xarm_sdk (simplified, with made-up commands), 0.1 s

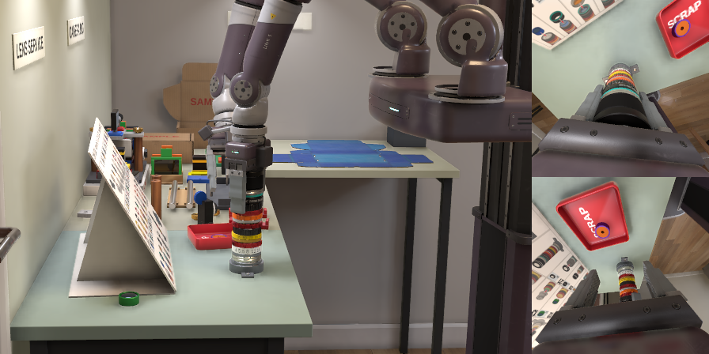R 419 -171 134, 0 48 -87, -100 0 0, 77. L 416 -4 134, 1 0 -100, -63 -78 0, 59. Base. Camera 672 1644 542, -17 -96 -21, -99 17 2
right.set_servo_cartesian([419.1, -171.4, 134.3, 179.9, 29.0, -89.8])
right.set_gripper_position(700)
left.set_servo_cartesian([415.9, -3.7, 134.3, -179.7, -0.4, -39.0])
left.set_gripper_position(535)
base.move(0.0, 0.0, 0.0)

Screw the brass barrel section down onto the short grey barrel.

right.set_servo_cartesian([419.3, -171.6, 134.2, 179.9, 29.0, -89.7])
right.set_gripper_position(705)
left.set_servo_cartesian([415.1, -3.6, 134.4, -179.8, -0.3, -40.7])
left.set_gripper_position(445)
base.move(0.0, 0.2, 0.0)
